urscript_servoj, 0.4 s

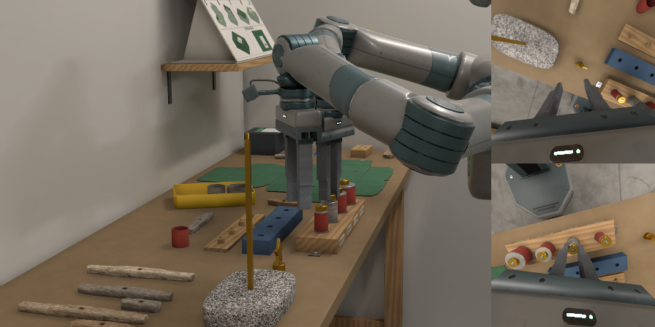R joints 108 -10 -94 98 107 -80 128, 406 203 894, 0 0 -100, 37 93 0, 24. L joints 106 83 -84 125 -75 107 -104, 405 462 943, 0 0 -100, 53 -85 0, 55. Torso joints 558. Base. Camera 47 1859 1290, 31 -93 -19, -95 -31 -2
servoj([1.8923, -0.1818, -1.6461, 1.7090, 1.8663, -1.3953, 2.2274]) # right
rq_move(207) # right
servoj([1.8458, 1.4457, -1.4599, 2.1819, -1.3163, 1.8636, -1.8129]) # left
rq_move(146) # left
set_torso([0.558])
set_base([0.000, 0.000, 0.0000])

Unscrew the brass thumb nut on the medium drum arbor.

servoj([1.8044, -0.1798, -1.5683, 1.7050, 1.7937, -1.4994, 1.1869]) # right
rq_move(255) # right
servoj([1.8441, 1.4467, -1.4612, 2.1833, -1.3182, 1.8613, -1.8129]) # left
set_torso([0.559])
set_base([0.000, 0.000, -0.0002])
